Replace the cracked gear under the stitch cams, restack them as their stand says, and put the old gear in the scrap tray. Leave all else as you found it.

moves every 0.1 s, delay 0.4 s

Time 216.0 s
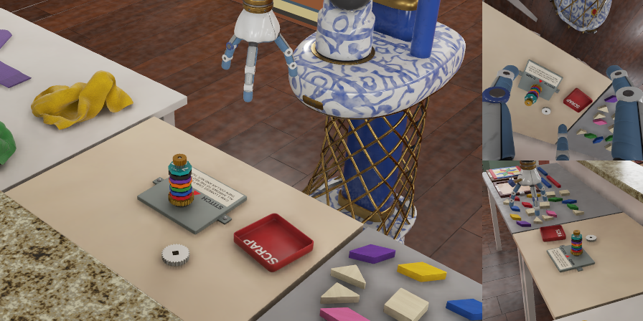C534 R508679591500600501575500433142t500418647i571541647m429541647e552582651

hold
B503500500
B510500500
B520500500
B529500500
B536500500
B539500500
B539500500
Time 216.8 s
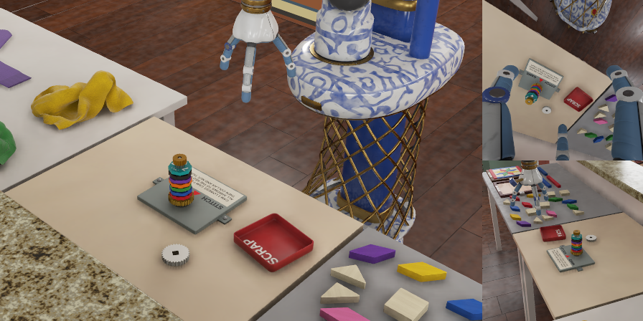C534 R506679589500600501575500433142t500418647i571541647m429541647e551582649

B535500500
B529500500
B521500500
B511500500
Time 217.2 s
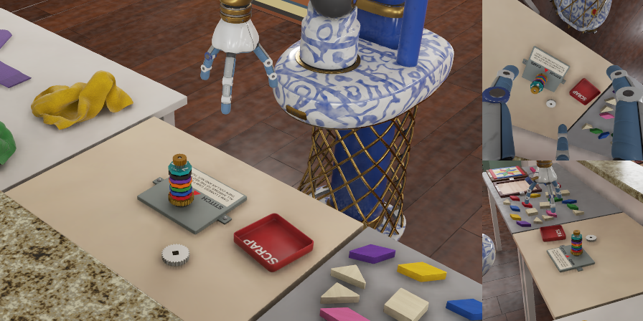C534 R497679579500600501575500433142t500418647i571541647m429541647e541582639

hold
hold
hold
hold
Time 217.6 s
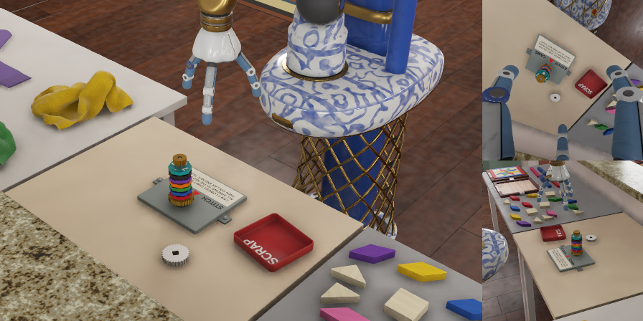C534 R488679569500600501575500433142t500418647i571541647m429541647e533582629

R499501500499504500500t500503500i497499500m503499500
R498503500499508500500t500509500i493496500m507496500
R497505500499512500500t500512500i490494500m510494500
R497506499500515500500t500511500i491494500m509494500
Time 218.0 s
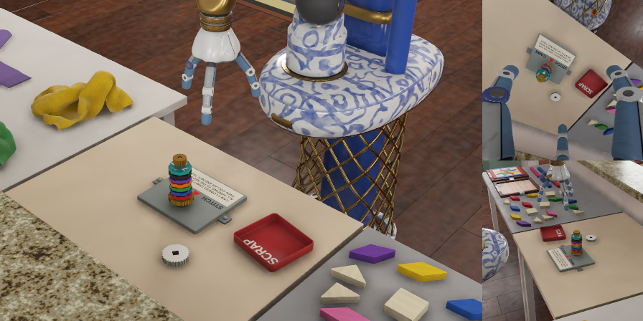C534 R488679569500600501575500433142t500418647i571541647m429541647e532582629

R496506499500517500500t500508500i491495500m509495500
R495507499500517500500t500506500i491495500m509495500
R494509499500517500500t500505500i491495500m509495500
R493510499500517500500t500505500i491495500m509495500
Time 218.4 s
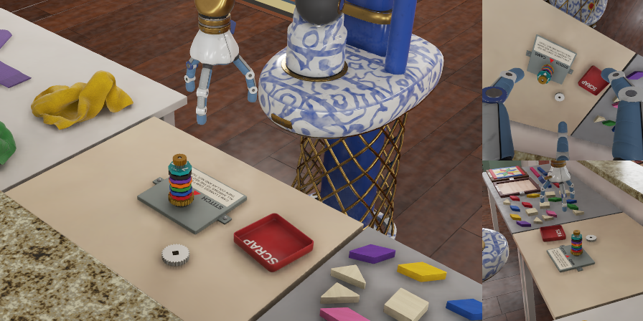C534 R487680569500600500565500424128t500428647i562536647m438536647e532582628

R493511498500517500500t500506500i491495500m509495500
R492512499500517500500t500507500i491494500m509494500
R492512499500517500500t500508500i490494500m510494500
R493511498499517500500t500508500i490494500m510494500
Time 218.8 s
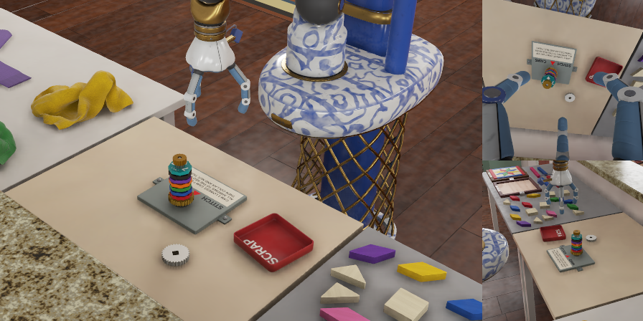C534 R485684569500600500544500410106t500436647i552530647m448530647e531584625

R494510498499517500500t500508500i490494500m510494500
R494509499500517500500t500508500i489494500m511494500
R494508499500517500500t500509500i490494500m510494500
R495507499500517500500t500512500i495497500m505497500
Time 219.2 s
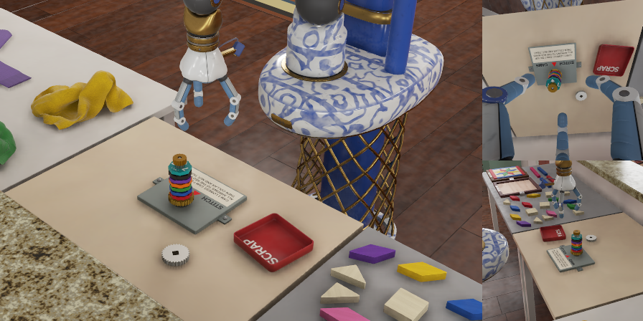C534 R482688568500600500523500403087t500444647i543525647m457524647e529585622

R496505500500517500500t500512500i496498500m504498500
R498505500500516500500i498499499m502499499
R498504500500514500500t500504499i492496498m508496498
R498502500500510500500t500503500i499500500m501500500
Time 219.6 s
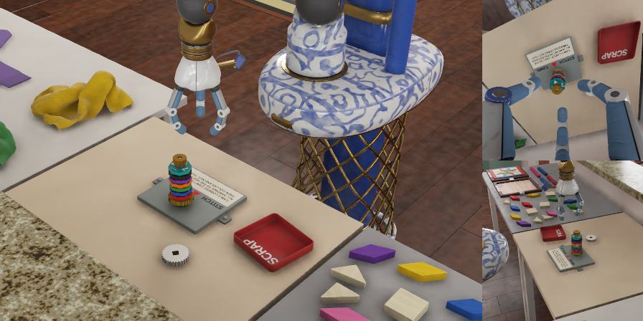C534 R479693567500600500494500400059t500455647i530517647m470517647e527587618

R499501500t500504499i497498499m503498499
R500500500500501500500t500510498i492495497m508495497
R500500500t500502500i502501500m498501500
hold
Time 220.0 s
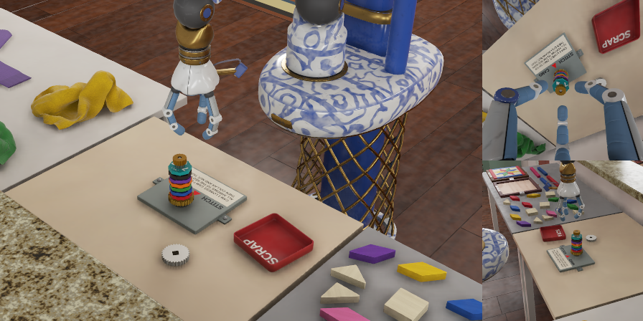C534 R478695567500600500472500404046t500465647i525514646m475514646e527588616

hold
Ri503502501m497502501
hold
hold
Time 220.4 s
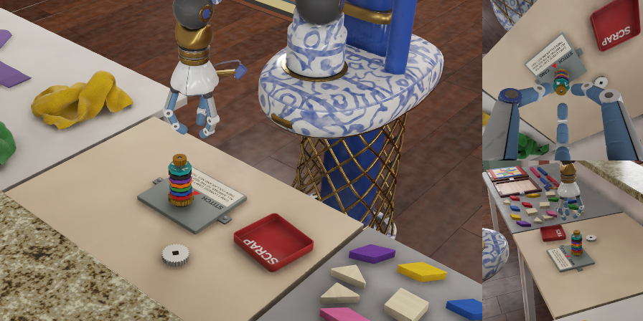C534 R478695567500600500470500405037t500471646i522513645m478513645e527589616

R499501500500504500500t500502500i498499500m502499500
R498503499500508500500t500507498i492495497m508495497
R497504499500512500500t500503499i497498499m503498499
R495504500499515500500t500500501i500500501m500500501
R493505500499516500500t500497501i503502502m497502502
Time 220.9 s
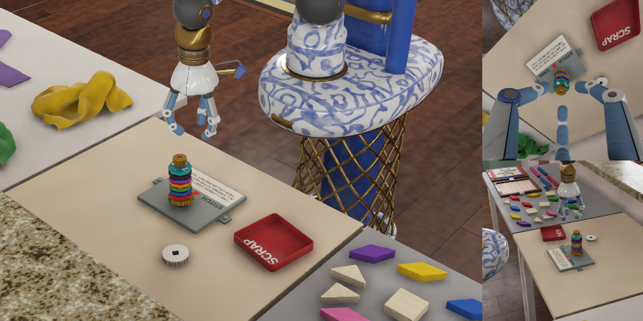C534 R478695567500600500470500405046t500469647i527515646m473515646e527589616

R493506499500516500500
R492507498500517500500
R491508499500517500500
R492508500500517500500
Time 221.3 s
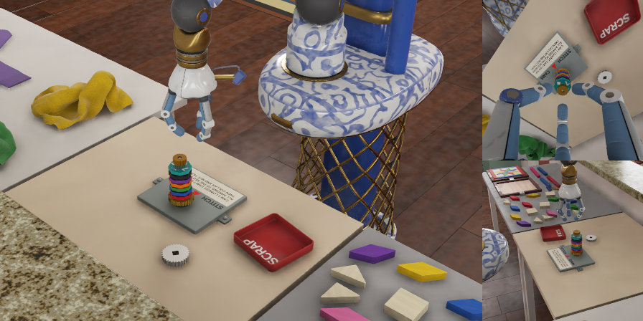C534 R477697567500600500454500411037t500473646i523513645m477513645e527589614

R493508499500517500500e500507489
R494508499500517500500
R496508499500516500500
R497506500499516500500
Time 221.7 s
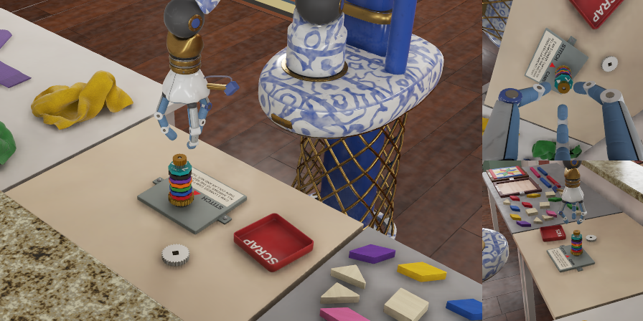C534 R473700567500600500434500425041t500471647i525514647m475514647e525592611

R498505500500516500500
R499504500500513500500
R500503500500510500500
hold
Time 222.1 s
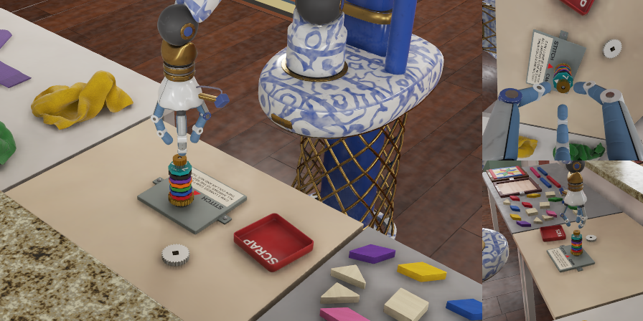C534 R471703566500600500417500444041t500471647i525514647m475514647e525595607

hold
hold
R500500500
hold
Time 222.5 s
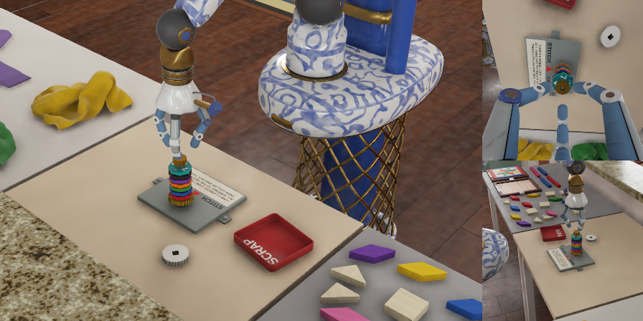C534 R470705566500600500408500461041t500471647i525514647m475514647e525596605

hold
R499506497500508500500
R498513495500516500500
R499516496500519500500
R500515499500517500500t500503500i497498500m503498500
R500511501499510500500t500508500i492496500m508496500
R500507500499504500500t500512500i489494500m511494500
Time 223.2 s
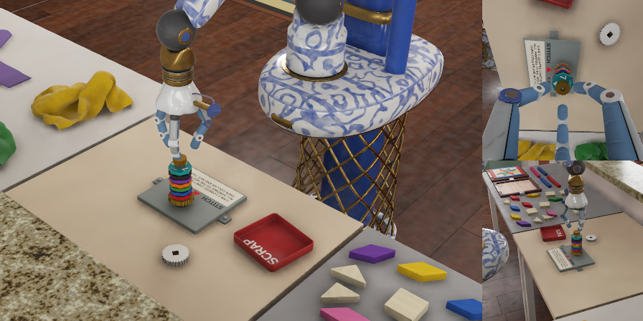C534 R470706566500600500406500466041t500471647i525514647m475514647e525597604

Rt500512500i490494500m503498500
Rt500501499i497498498m505497497
Rt500510493i487492490m519488488
Rt500520487i476486480m532481478
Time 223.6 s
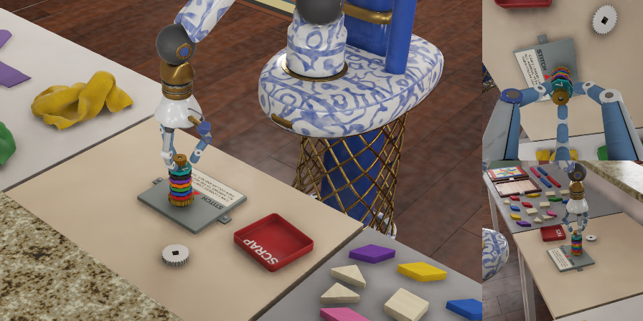C534 R470712565500600500401500488036t500473647i522513647m477513647e525600600

Rt500525485i472484477m535479474
Rt500524486i474486480m533479475
Rm532478475
R501498500500498500500i475487481m531477475
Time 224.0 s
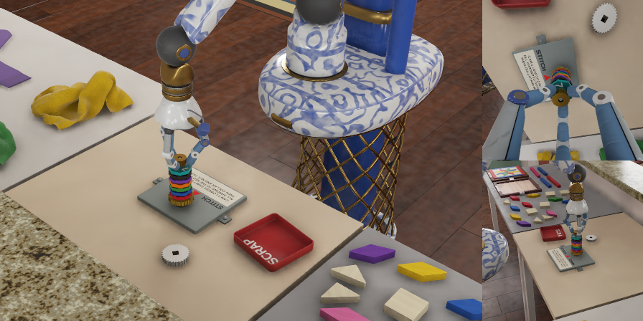C534 R470713565500600500401500489024t500480646i514508645m480513647e524600600

R501498500500494500500m530475475
R501498500500490500500
R501498500500486500500
R501498500500484500500i475489481m529474475
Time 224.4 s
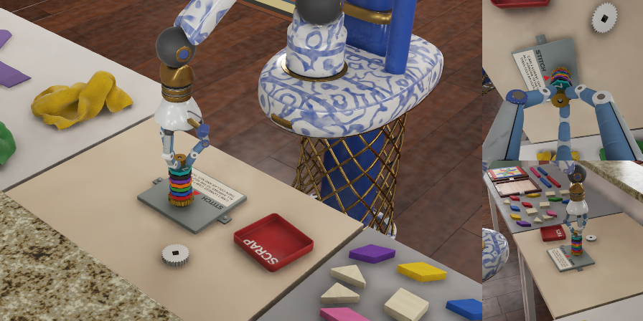C534 R470714565500600500401500489020t500481645i512506643m483514645e524600599

R501498501500484500500
R501498501500486501500t500520489i479492486m525475480
R501498501500487500500t500516492i484494490m521477484
R501498501500488500500t500515492i484495491m520477485
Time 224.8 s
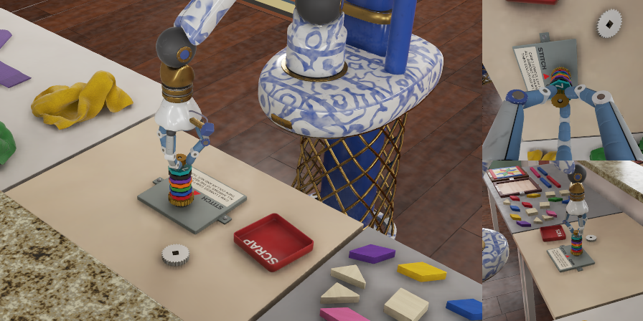C534 R470714565500600500403500476020t500481644i512506643m483514645e524600600

R501499501500489500500t500517491i482493489m523476482
R501499501500491500500t500521488i479491486m527475478
R501499501500491500500t500524486i476489482m530474474
R501499501500491500500
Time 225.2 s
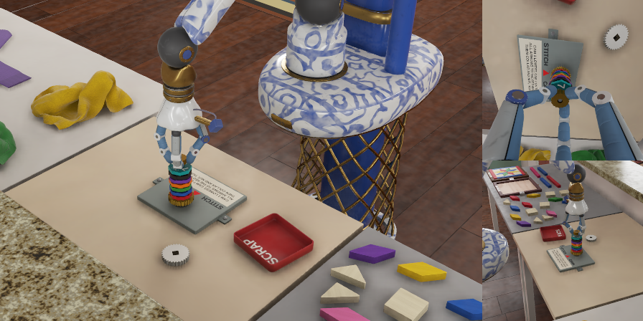C534 R470713565500600500410500456020t500481645i511506643m482514646e523599601

R501499501500491500500i477488483m531475474
R500498501500492500500i478487483
R500498501499495499500
hold
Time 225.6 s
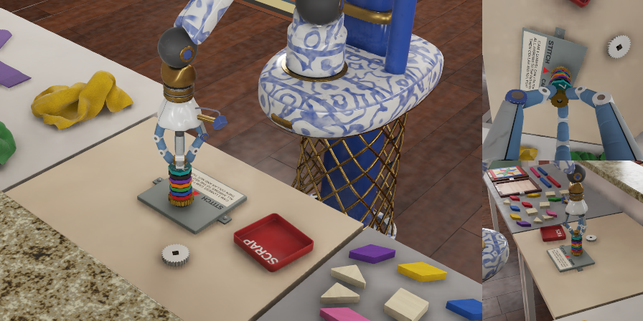C534 R470713565499600500418500443021t500480645i510508643m481512646e522599602

R500499501500500500500
hold
Ri479486484
R500498501500497500500t500522487i481487485m530477476
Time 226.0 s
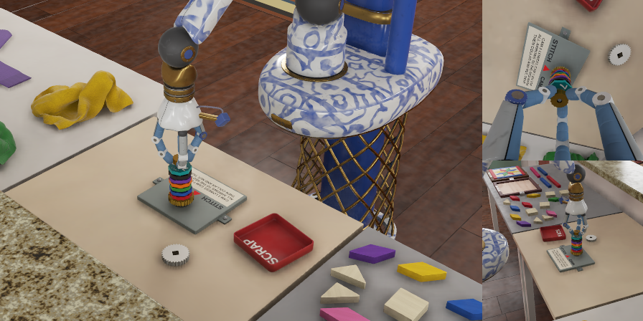C534 R471713565500600500425500434021t500480645i510508643m480511646e521598603

R501498502500488500500t500521488i482488487m529478478
R501499502500477500500i483488488m528478479
R500498503500463500500t500520489i484489488m527479479e494497507
R500498503500454500500i484489489m527479480
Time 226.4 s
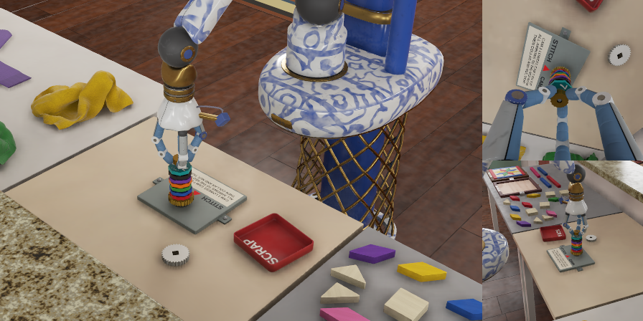C534 R471713565500600500425500434021t500480645i510508643m480511646e521598603

R499498503500451500500
R498498503500450500500t500520490i485490490m526479481
R498498503500449501500
R497498502500450501500
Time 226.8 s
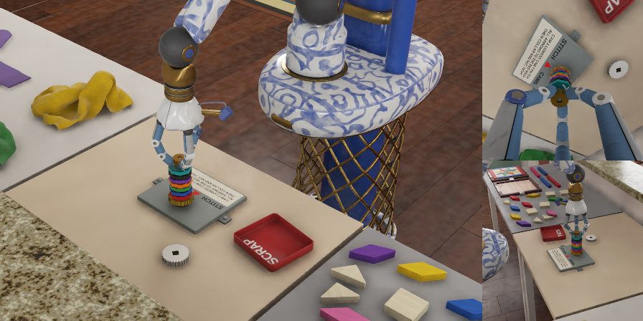C534 R471713565500600500451500413021t500480645i511507643m481511646e519598605

R496498502500450501500
R496498501500450501500
R496498500500449501500
R496498499500449501500
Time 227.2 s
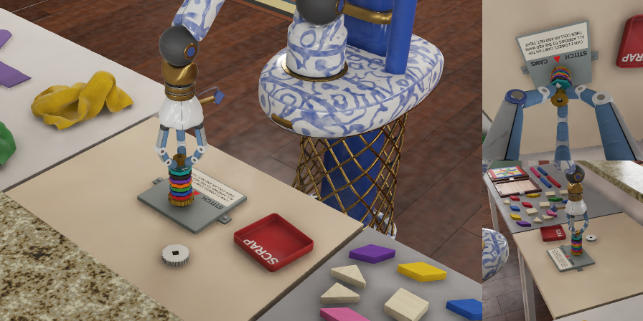C534 R471713566500600500521500402021t500480645i511507644m481511646e515597610

R496498498500450501500e491501507
R496498497500450501500e492501506
R497498497500450501500
R498498496499453501500t500514493i488494493m517487489
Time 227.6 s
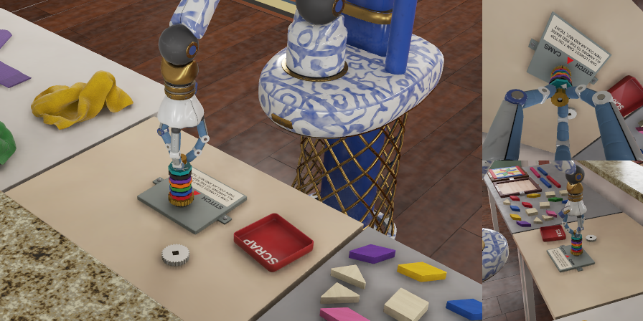C534 R471713567500600500582500442021t500480645i512507644m482511646e510596614

R498498496499462500500t500503499i497498499m504496498
R499498496500474500500t500499500i499500500m499500500
R500498496500486500500t500498500i500501500m498499500
Rt500497500i500500499m497499500
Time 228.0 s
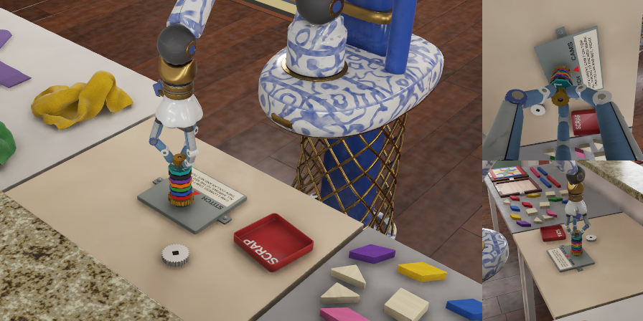C534 R470713567500600501599500512021t500480645i513507644m483512646e506597617

Rt500497500i500500499m497500500
R500500499t500493500i506503499m493503500
Rt500494501i509505500m493503500
Rt500495501i510506500
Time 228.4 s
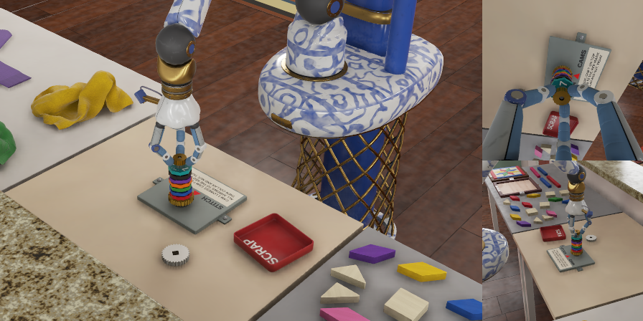C534 R470713567500600501586499550026t500478645i517509646m482514646e503597619

Rt500497501i506504501m497501501
R501499501i502501501
R506499504
R511499505m499499500
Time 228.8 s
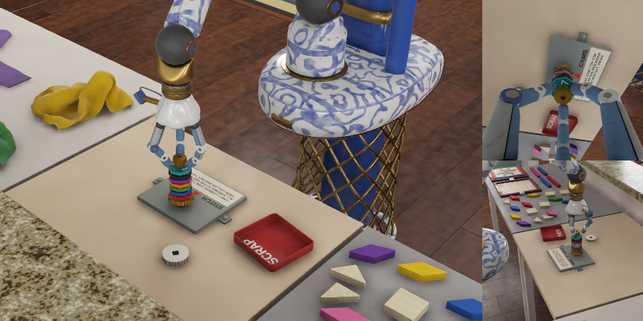C534 R470713566500600500586500551037t500472645i522512645m477515646e503598619

R515499499
R517499494500500500500
R519500498
R518500506
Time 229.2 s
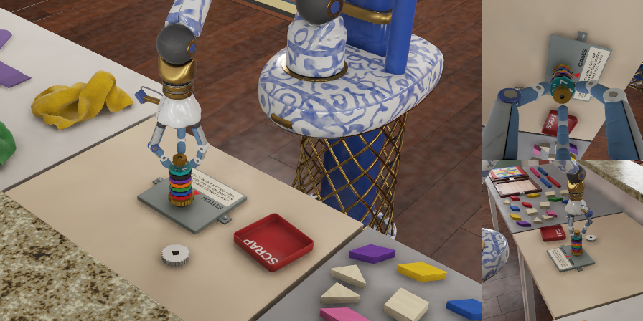C534 R470713566500600500586500551046t500470646i528516646m474516647e503597620

R514500514t500505499
R507500520t500506499
R496500522
R487499518
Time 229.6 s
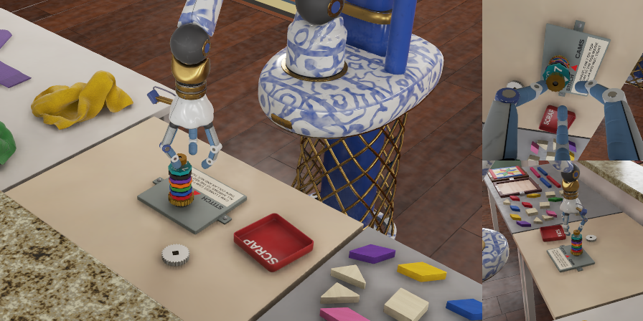C534 R477712566500600500586500551048t500466647i527515646m473515647e507595619

R482500509t500497501
R480500500t500496501
R482500491t500494502
R487500484t500491502
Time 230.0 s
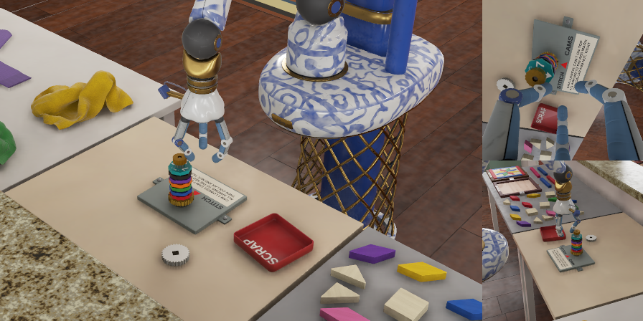C534 R481712572500600500586500551043t500474645i527515646m473515647e509592623

R496500480t500490503
R506500479t500493502
R513501485t500497501
R517500493t500500499
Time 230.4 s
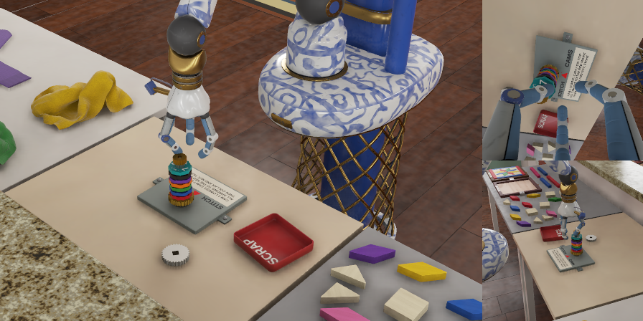C534 R473712574500600500586500551042t500476645i527515646m473515647e505594624

R518499502t500503499
R516499508t500505499
R511500516t500507499
R503500521t500508498
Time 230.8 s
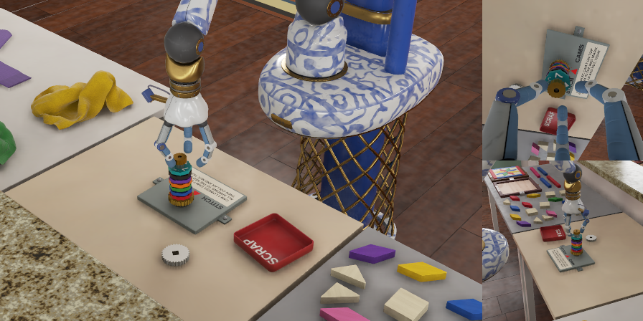C534 R475712566500600500586500551049t500465648i527515646m473515647e505596620

R492500522t500506498
R483499516
R480500506t500498501
R480500497t500496502
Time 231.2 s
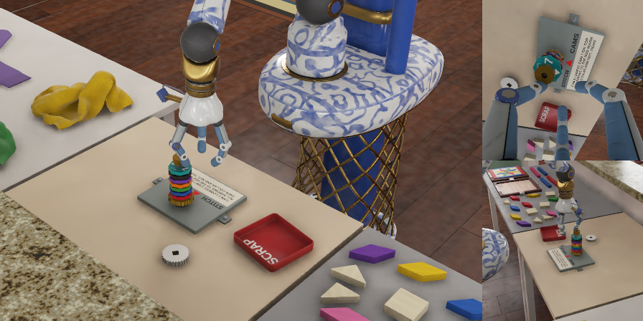C534 R482712568500600499586500552048t500466647i527515646m473515647e509593621

R484500489t500493502
R489500482t500490503e496508488
R499500478t500489503
R509500480t500493502
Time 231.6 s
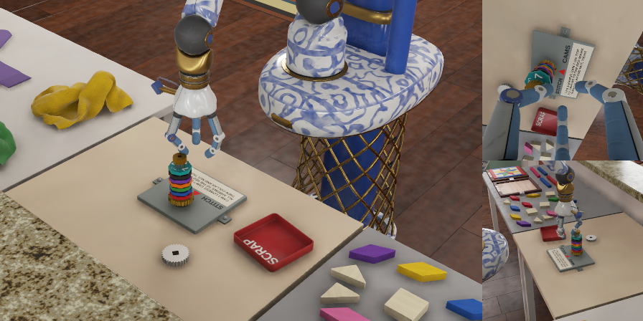C534 R477712575500600500586500551041t500476644i527515646m473515647e507592625

R514500488
R517500496t500501500
R517500504t500503499
R514500512t500505499
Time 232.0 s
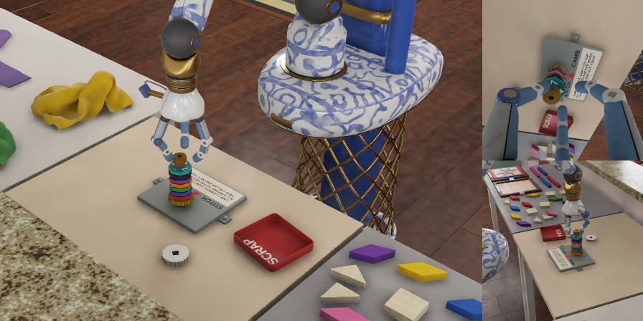C534 R472712569500600500586500550048t500466647i527515646m473515647e505595621

R508499519t500506498
R499499522t500507498
R487499520
R481500511
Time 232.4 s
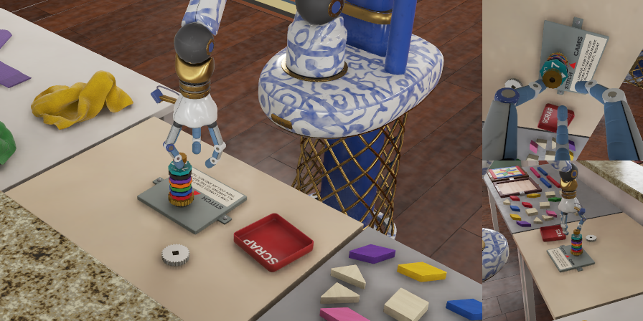C534 R478712566500600500586500551050t500463648i527515646m473515647e508594619

R480500501t500497501
R481500494t500494502
R485500485t500491503
R493500480t500490503
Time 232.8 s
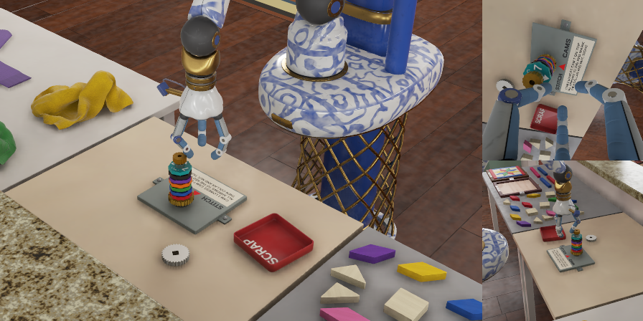C534 R480712574500600500586500551043t500473645i527515646m473515647e509592624

R503500479t500491503
R511501484
R516500491t500500501
R518499499t500502500
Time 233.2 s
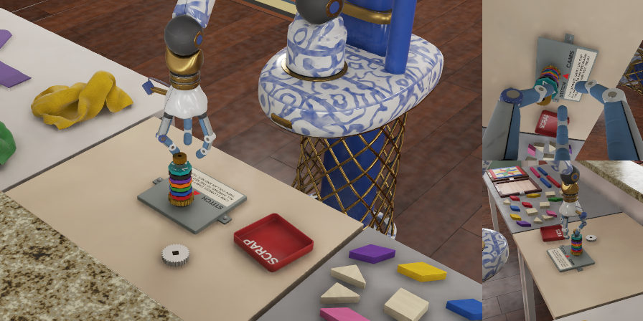C534 R472712573500600500586500550043t500473645i527515646m473515647e505594623

R517499507t500504499
R513500514t500505498
R504500520t500506498
R494499522500501500500t500505498
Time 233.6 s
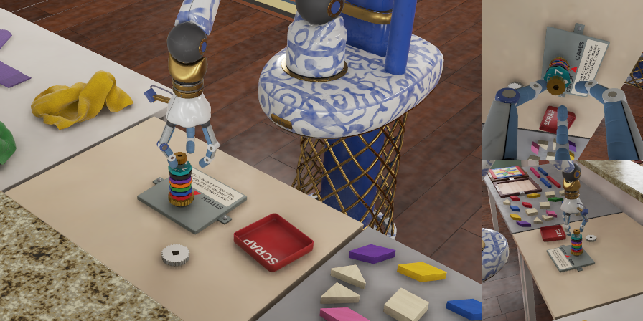C534 R476712566500600500586500551050t500464648i527515646m473515647e506595619

R485499516
R481500507
R480500498t500496501
R482500490t500495502
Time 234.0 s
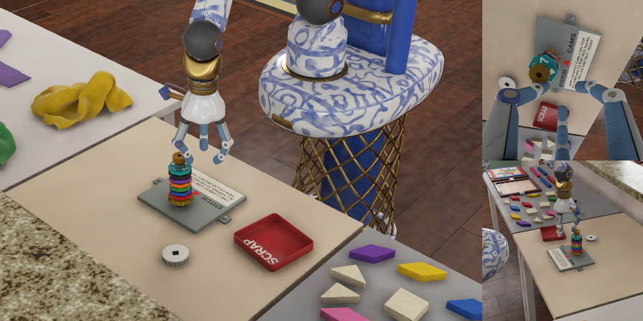C534 R482712569500600500586500552047t500468647i527515646m473515647e509592622

R489500483t500494502
R498500480t500496502
R507499482
R513500487t500501500
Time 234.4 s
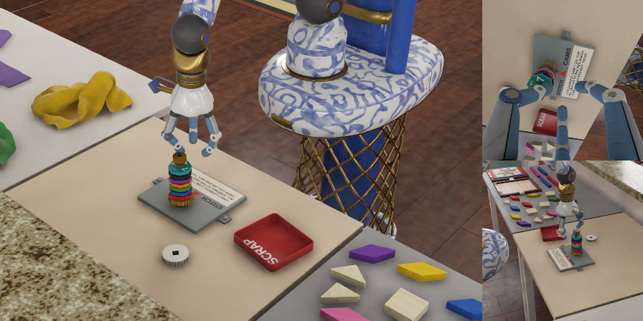C534 R475711575500600500586500551043t500474645i527515646m473515647e507593624

R517500495
R517500503t500503499
R515500511t500504499
R509500517t500505499
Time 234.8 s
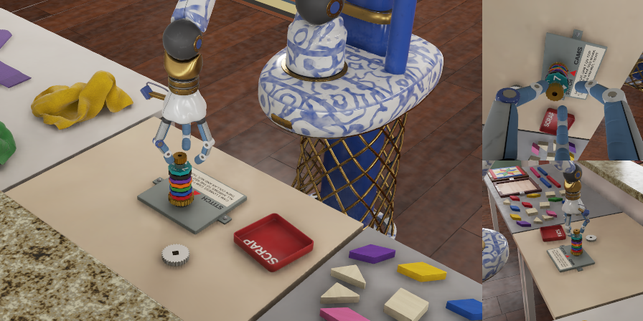C534 R473711568500600500586500551048t500466647i527515646m473515647e505595621

R499499521t500504499
R490499519
R483500512t500498500
R480500503t500497501
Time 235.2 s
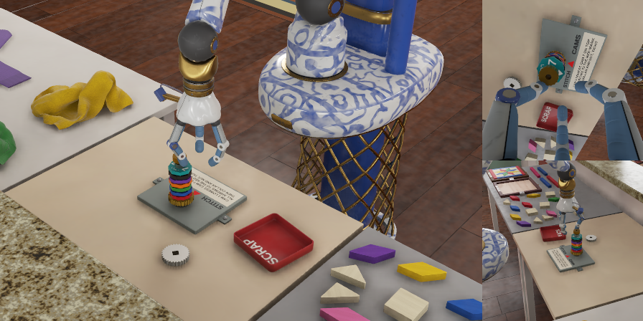C534 R481711567500600499586501551048t500467647i527515646m473515647e509593621

R481500494t500495501
R485500487t500492502
R493500480t500491502
R498501481t500496501
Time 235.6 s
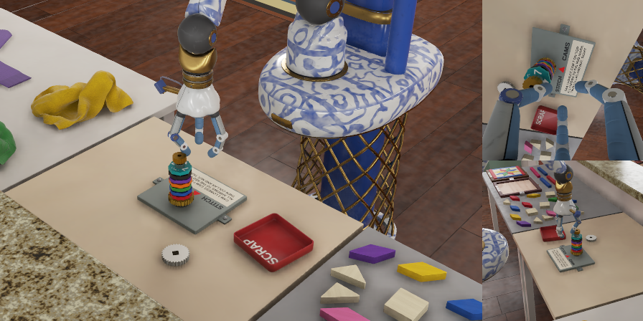C534 R478711575500600500586500551043t500474645i527515646m473515647e508592625

R495503486e497507488
R491505492t500501500
R494503496t500502500
R498501499t500503500
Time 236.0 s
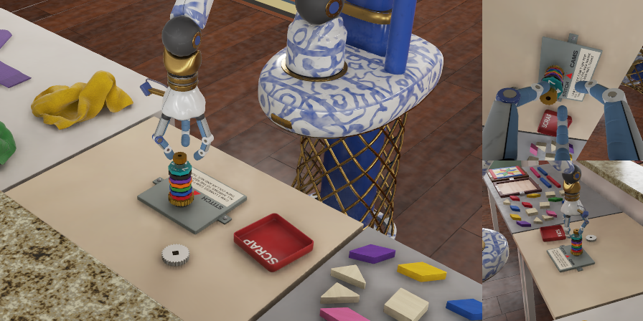C534 R472711571500600500586500551047t500467647i527515646m473515647e505595623

hold
hold
R500499500500510500500t500503500i497499500m503499500
R500499500500522500500t500505499i495497499m506497499
